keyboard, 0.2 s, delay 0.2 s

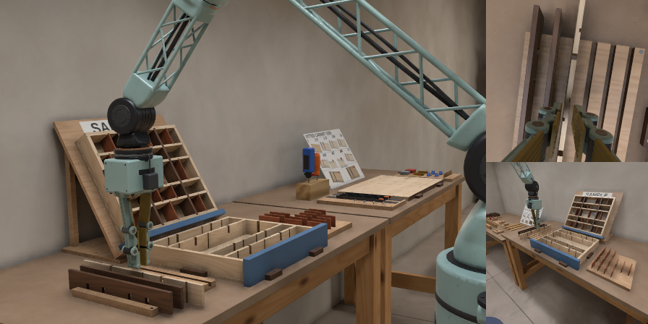R -260 386 1335, 0 100 0, 56 0 83, 18. Camera 477, 0 12 99, 100 2 0

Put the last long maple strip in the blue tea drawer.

> f17
